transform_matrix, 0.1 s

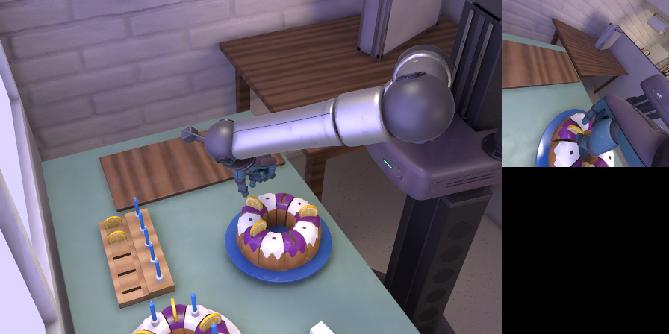R 420 -27 152, 1 1 -100, -71 -70 -1, 9, tips 15 30 124, 15 64 126, 7 44 74, -10 40 66, -21 39 59. Base. Camera 658 795 945, -21 -73 -65, -96 29 0
matrix: 0.701 -0.713 0.006 0.420 -0.713 -0.701 0.012 -0.027 -0.004 -0.013 -1.000 0.152; gripper: 0.009; thumb: 0.015 0.030 0.124; index: 0.015 0.064 0.126; middle: 0.007 0.044 0.074; ring: -0.010 0.040 0.066; little: -0.021 0.039 0.059
base: 0.000 0.000 0.000

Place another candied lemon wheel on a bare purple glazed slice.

matrix: 0.815 -0.580 0.003 0.479 -0.580 -0.814 0.012 -0.037 -0.004 -0.011 -1.000 0.156; ring: -0.010 0.040 0.065
